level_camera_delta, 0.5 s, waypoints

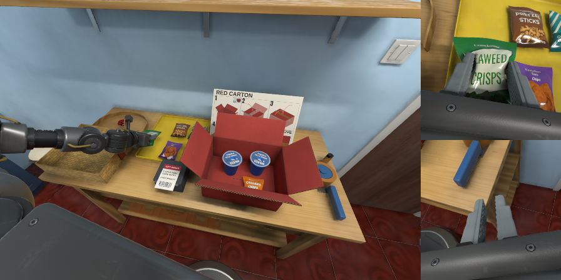R 603 510 100, -22 62 75, 96 0 28, 14. L -304 556 570, 23 60 77, 96 0 -29, 44. Base. Head 20 46. Camera 653, 0 72 70, 100 0 0

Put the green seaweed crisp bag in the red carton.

R500500500 L499499499500500500499 B500500500 E499499
